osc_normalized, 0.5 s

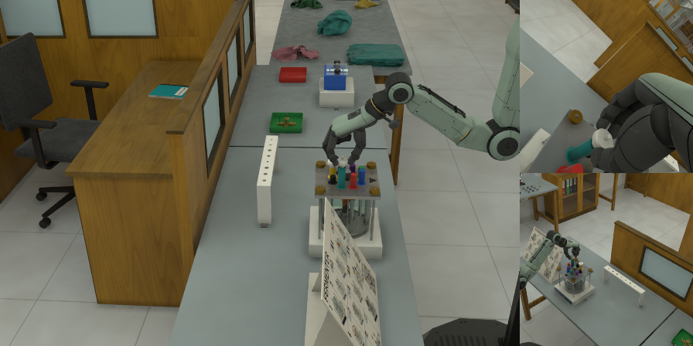R 545 41 308, 8 -10 -99, 100 2 8, 24, tips 20 35 148, 30 78 150, 8 78 149, -14 51 67. Base. Camera 589 1632 1151, 11 -87 -49, -99 -11 -3

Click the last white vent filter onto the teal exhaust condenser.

[0.000, 0.000, 0.000, 0.000, 0.000, 0.000, 0.55, -0.008, -0.109, 0.027, 0.005, 0.058, 0.014, 0.003, 0.052, 0.016, 0.000, 0.000, 0.000, 0.000, 0.000, 0.000]
